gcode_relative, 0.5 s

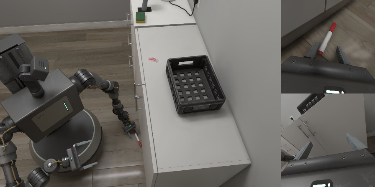R 442 25 655, 37 93 -7, 89 -38 -25, 110. L 318 441 15, 76 -9 -64, -11 -99 0, 57. Camera 908 -78 1793, -41 40 -82, 70 72 1

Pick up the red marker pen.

T2 G91 G1 X0.0 Y0.1 Z0.6 A0.2 B0.2 C0.0 S43.1
